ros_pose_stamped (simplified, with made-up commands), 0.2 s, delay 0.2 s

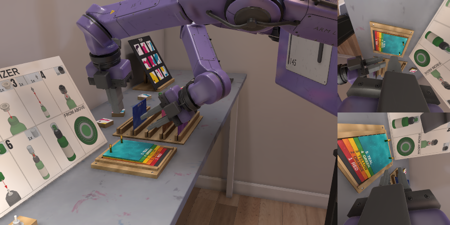R 513 -105 961, 76 -36 -54, 49 -23 84, 24. L 594 -36 1028, -13 -27 -96, 91 -42 0, 0. Base. Camera 553 752 1273, -11 -94 -32, -99 11 -1
right_pose: {position: {x: 0.5127, y: -0.1053, z: 0.9610}, orientation: {x: 0.742, y: 0.469, z: 0.256, w: 0.405}}
right_gripper: {position: 0.0242}
left_pose: {position: {x: 0.5941, y: -0.0358, z: 1.0281}, orientation: {x: 0.834, y: 0.531, z: -0.127, w: 0.079}}
left_gripper: {position: 0.0000}
base: {forward: 0.0000, left: 0.0000, turn_left: 0.000}

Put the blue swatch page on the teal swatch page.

right_pose: {position: {x: 0.5209, y: -0.1617, z: 0.9840}, orientation: {x: 0.801, y: 0.510, z: 0.168, w: 0.264}}
left_pose: {position: {x: 0.5940, y: -0.0352, z: 1.0283}, orientation: {x: 0.834, y: 0.531, z: -0.127, w: 0.079}}
